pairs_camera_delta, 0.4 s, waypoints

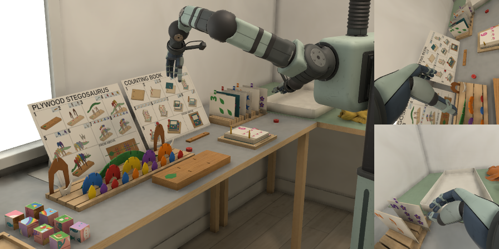R 425 -165 2415, -67 33 67, 64 -21 74, 7, tips 12 30 104, 20 49 105, 6 49 105, -8 34 56. L -37 -172 1807, 0 96 29, 22 28 -93, 81, tips 13 10 103, 18 -89 104, 3 -89 105, -11 -90 102. Base. Camera 694, 0 -96 -30

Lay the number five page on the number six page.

R: position x=+2 y=-4 z=+7 rotation rx=+1.2 ry=+0.0 rz=-1.0 grip=-1 thumb thumb_x=+0 thumb_y=+0 thumb_z=+0 index index_x=+0 index_y=+0 index_z=+0 middle middle_x=-1 middle_y=-1 middle_z=+0 ring ring_x=+0 ring_y=+0 ring_z=-1 | L: position x=+0 y=+0 z=+0 rotation rx=+0.7 ry=+0.3 rz=+0.3 | base forward=+0 left=+0 turn_left=+0.1
